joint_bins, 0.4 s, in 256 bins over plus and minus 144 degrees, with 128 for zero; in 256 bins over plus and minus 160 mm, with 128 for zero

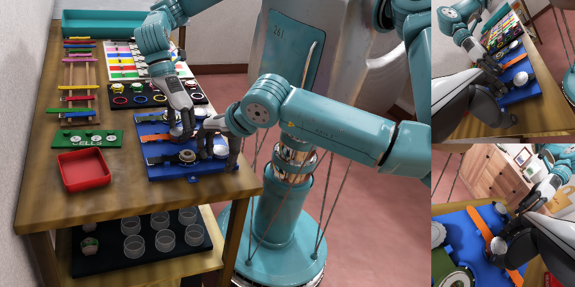R joints 60 30 -69 100 79 -65 -38, 417 -32 837, 0 -1 -100, -11 99 -1, 37, tips 15 21 124, 24 73 125, 6 73 124. L joints 55 52 -64 117 77 -58 -24, 402 129 858, 0 0 -100, -19 98 0, 50, tips 15 -14 125, 24 -79 125, 6 -79 126. Torso joints 287. Base. Camera 735 593 1297, -47 -67 -57, -86 51 11

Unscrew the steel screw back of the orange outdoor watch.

130 124 127 121 135 121 112 105 127 113 131 129 137 130 128 136 130 128 128 128 128 128 128 128 132 128 128 128 128 128 128 128 128 128 128 128 128 128
